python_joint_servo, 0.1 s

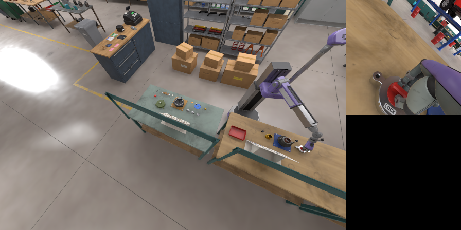R joints -25 81 239 -26 -52 46, 807 298 43, 1 0 -100, 98 -18 1, 16, tips 15 32 121, 23 64 123, 6 62 123, -7 28 65, -17 31 58. Torso joints 711. Base. Camera 1362 -1116 1626, -45 -16 -88, -17 98 -9
arm.servo_j([-0.438, 1.408, 0.239, -0.461, -0.905, 0.811])
arm.gripper.move(0.016)
arm.move_thumb(0.015, 0.032, 0.121)
arm.move_index(0.023, 0.064, 0.123)
arm.move_middle(0.006, 0.062, 0.123)
arm.move_ring(-0.007, 0.028, 0.065)
arm.move_little(-0.017, 0.031, 0.058)
torso.move(0.711)
base.move(0.000, 0.000, 0.000)

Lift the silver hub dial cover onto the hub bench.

arm.servo_j([-0.438, 1.406, 0.240, -0.460, -0.905, 0.811])
arm.gripper.move(0.035)
arm.move_thumb(0.015, 0.021, 0.122)
arm.move_index(0.024, 0.069, 0.123)
arm.move_middle(0.006, 0.074, 0.123)
arm.move_ring(-0.009, 0.030, 0.074)
arm.move_little(-0.017, 0.031, 0.067)
